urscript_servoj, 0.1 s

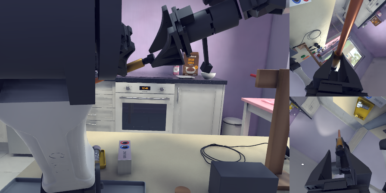R joints 61 11 83 18 75 -56, 311 176 293, 20 91 -36, -68 -13 -72, 46. L joints -15 -40 122 51 37 -90, 320 259 258, 64 -65 -41, 65 18 74, 21. Camera -198 197 288, 98 0 -19, 1 -100 3
servoj([1.0686, 0.1855, 1.4510, 0.3162, 1.3031, -0.9844]) # right
rq_move(99) # right
servoj([-0.2691, -0.7030, 2.1267, 0.8863, 0.6536, -1.5718]) # left
rq_move(183) # left

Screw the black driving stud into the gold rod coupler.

servoj([1.0845, 0.1599, 1.5275, 0.2851, 1.3132, -1.3028]) # right
rq_move(217) # left
